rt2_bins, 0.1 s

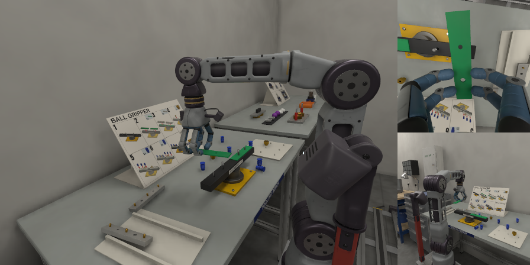R 638 115 162, 0 1 -100, -14 99 1, 26, tips 18 -23 130, 18 19 130, -18 20 130, -18 -21 131. Base. Camera 254 590 424, 59 -75 -30, -80 -60 -8

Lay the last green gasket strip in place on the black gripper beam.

0 125 121 130 128 129 92 232 128 128 128 128 128 128 128 128 128 128 128 128 128 128 128
